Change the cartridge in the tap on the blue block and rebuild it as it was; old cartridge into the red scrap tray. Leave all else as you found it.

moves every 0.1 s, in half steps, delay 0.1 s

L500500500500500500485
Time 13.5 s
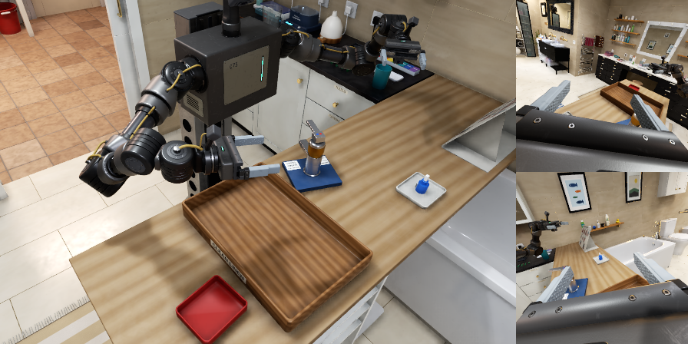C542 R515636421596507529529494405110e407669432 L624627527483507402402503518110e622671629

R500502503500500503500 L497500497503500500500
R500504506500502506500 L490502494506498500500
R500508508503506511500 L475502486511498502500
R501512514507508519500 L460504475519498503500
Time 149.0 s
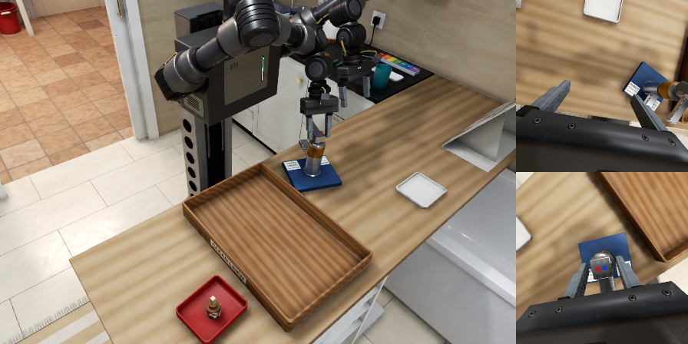C542 R558675491510594466404500472051e504584485 L594665532523593471422500438110e605584605

hold
hold
R500492500
R499482501
R496464502500494500500
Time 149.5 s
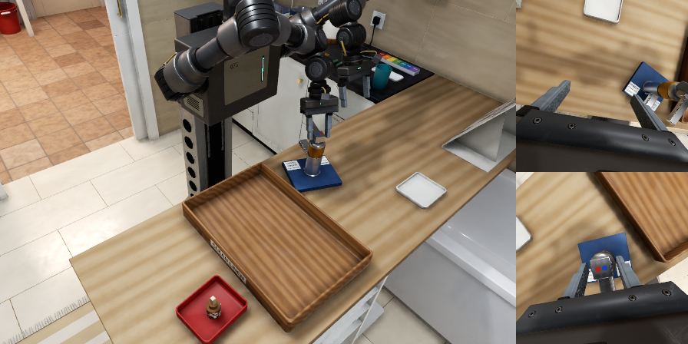C542 R558675491510594466404500472051e504583485 L594665532523593471422500438110e605584605

R492450503501488501540
R482432505503474503540e447456496
R472424507504458501540e428448487
R460426512504438501540
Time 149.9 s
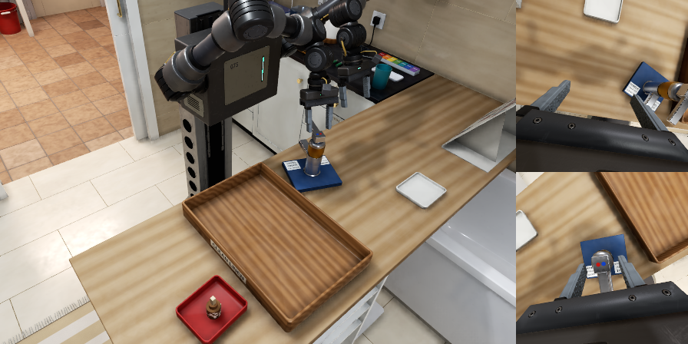C542 R557666492511594468407499465065e498578485 L594665532523593471422500438110e605584605

R450442517504422501531
R443462519503412500500
R443478519500410497500
R447490517497420495500e417498442
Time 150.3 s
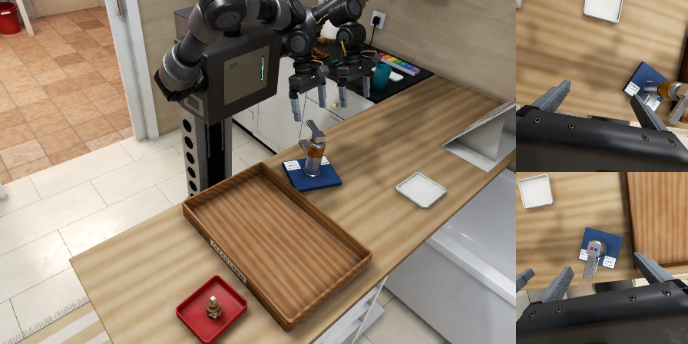C542 R546654495526595481440500420110e476570473 L594665532523593471422500438110e605584605

R458496514497436492500e434502454
R472500510497456495500
R485500508498472496500
R493500505
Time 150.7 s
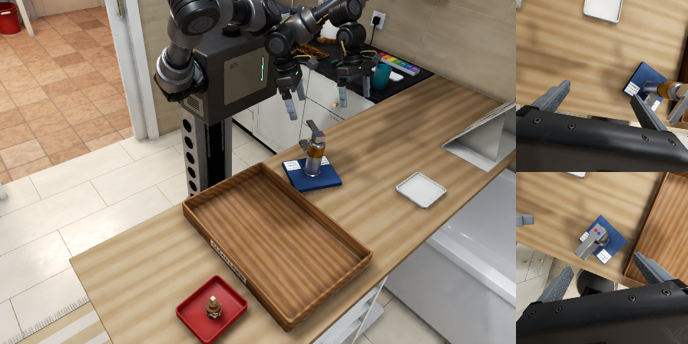C542 R539653497536593491476500403110e466570466 L594665532523593471422500438110e605584605

R499500501500496500500
hold
hold
hold
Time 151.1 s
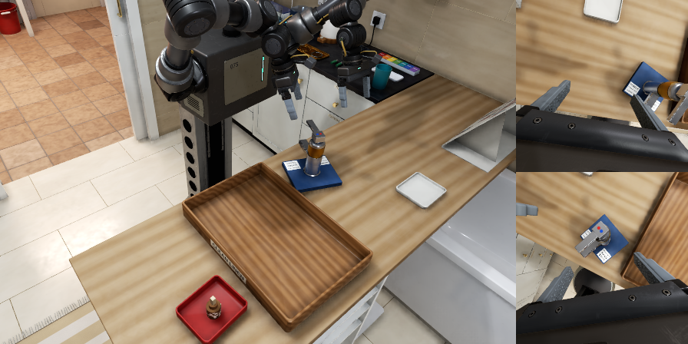C542 R538653498537593492480500402110e466570466 L594665532523593471422500438110e605584605

hold
hold
hold
hold
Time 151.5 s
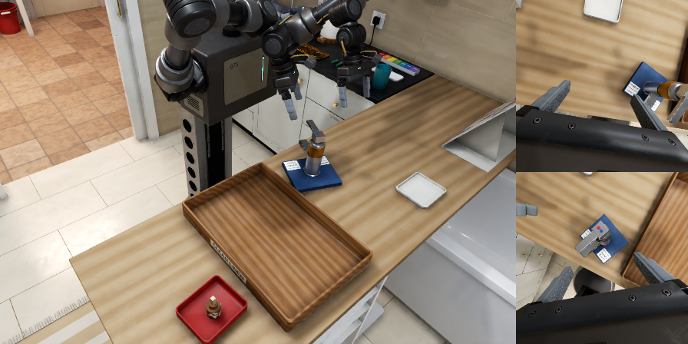C542 R538653498537593492480500402110e466570466 L594665532523593471422500438110e605584605

hold
hold
hold
hold
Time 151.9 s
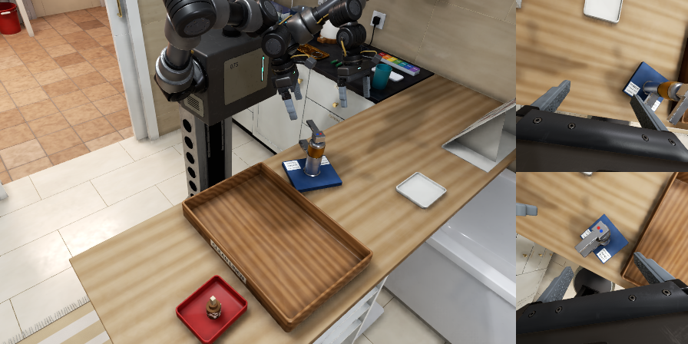C542 R538653498537593492480500402110e466570466 L594665532523593471422500438110e605584605

done
